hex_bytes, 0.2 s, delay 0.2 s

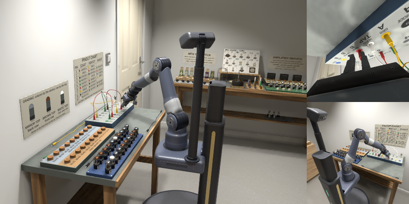R -204 686 2122, -44 79 42, -67 2 -74, 19. Base. Camera 767, 1 29 96, 100 -3 0

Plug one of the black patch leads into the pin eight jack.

8997227BC8278A3635CBA800800800
